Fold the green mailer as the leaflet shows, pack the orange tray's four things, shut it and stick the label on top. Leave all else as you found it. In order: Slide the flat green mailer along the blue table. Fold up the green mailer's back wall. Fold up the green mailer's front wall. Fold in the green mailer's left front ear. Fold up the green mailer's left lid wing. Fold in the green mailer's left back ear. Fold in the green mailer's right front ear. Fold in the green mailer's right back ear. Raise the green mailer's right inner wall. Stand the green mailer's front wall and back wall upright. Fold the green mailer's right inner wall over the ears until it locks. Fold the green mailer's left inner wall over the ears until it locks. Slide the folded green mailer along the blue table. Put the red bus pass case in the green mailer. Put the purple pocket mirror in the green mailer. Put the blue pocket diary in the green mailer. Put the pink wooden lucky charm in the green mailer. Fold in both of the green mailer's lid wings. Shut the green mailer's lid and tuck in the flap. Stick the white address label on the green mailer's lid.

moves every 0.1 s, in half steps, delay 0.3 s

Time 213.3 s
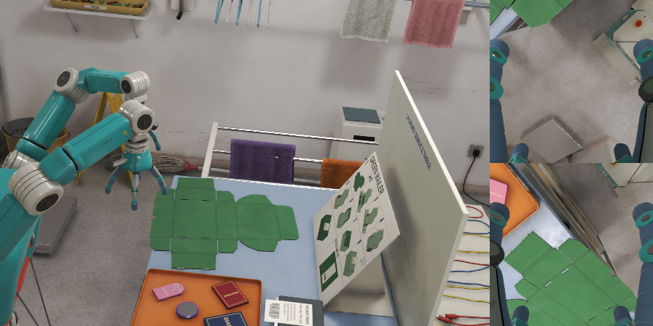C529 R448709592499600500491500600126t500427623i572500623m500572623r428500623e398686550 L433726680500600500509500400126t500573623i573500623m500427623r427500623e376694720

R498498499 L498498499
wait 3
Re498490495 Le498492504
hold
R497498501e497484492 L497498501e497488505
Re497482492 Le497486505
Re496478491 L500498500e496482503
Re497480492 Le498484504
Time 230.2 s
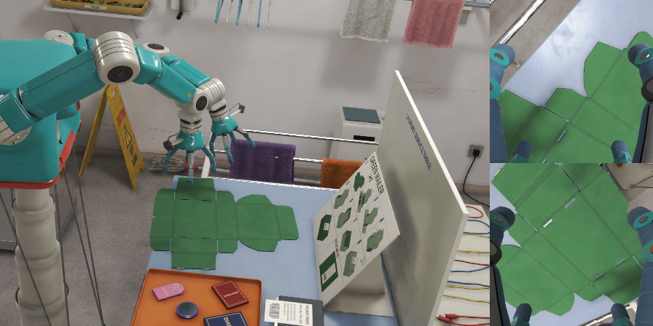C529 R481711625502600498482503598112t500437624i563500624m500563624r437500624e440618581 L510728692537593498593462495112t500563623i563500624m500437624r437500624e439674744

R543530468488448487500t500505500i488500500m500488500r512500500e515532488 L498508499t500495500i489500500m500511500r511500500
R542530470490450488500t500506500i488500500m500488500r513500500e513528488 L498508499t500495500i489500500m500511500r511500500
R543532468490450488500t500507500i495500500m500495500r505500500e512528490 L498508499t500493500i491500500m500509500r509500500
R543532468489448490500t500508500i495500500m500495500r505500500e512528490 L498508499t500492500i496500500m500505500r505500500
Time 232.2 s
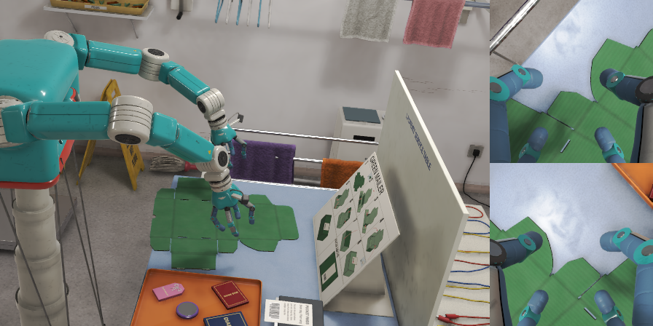C529 R515736602537593498407537505069t500458623i541500623m500541623r459500623e449645565 L510736692537593498593463495069t500541624i541500623m500459623r459500623e439678743

hold
hold
R497512501 L498514499
R499530502 L499532497
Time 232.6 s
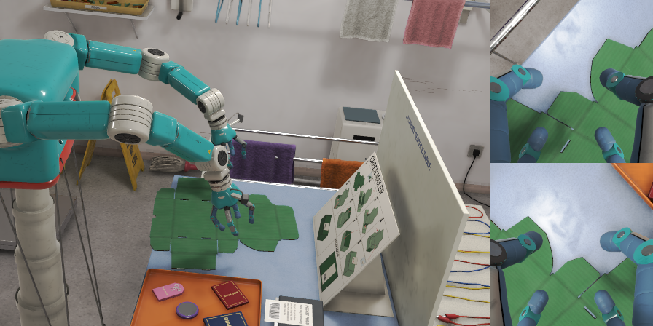C529 R515736602537593498407537505069t500458623i541500623m500541623r459500623e449645565 L510736692537593498593463495069t500541624i541500623m500458623r458500623e439678743

R500552500 L500552496
R500564500 L501562494
R499564502e509544522 L500566496
R499556502 L499558497
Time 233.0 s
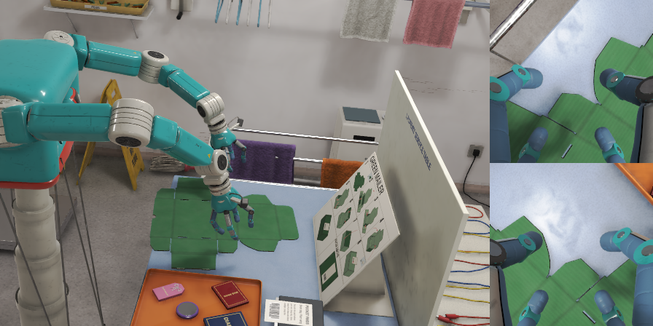C529 R515743602537593498407537505069t500458623i541500623m500541623r459500623e450650566 L510743691537593498593463495069t500541624i541500623m500458623r458500623e438682742

R499540502 L498542499
R497528501 L497526496
R497516501 L498516499
R498508499 L497510501
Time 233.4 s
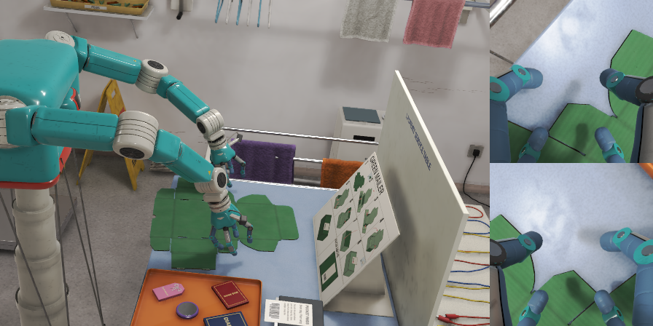C529 R516755602537593498407537505069t500458623i541500623m500541623r459500623e451659570 L511756691537593498593463495069t500541624i541500623m500458623r458500623e437689738

R498502499498500499500e498510495
L498498499
hold
hold
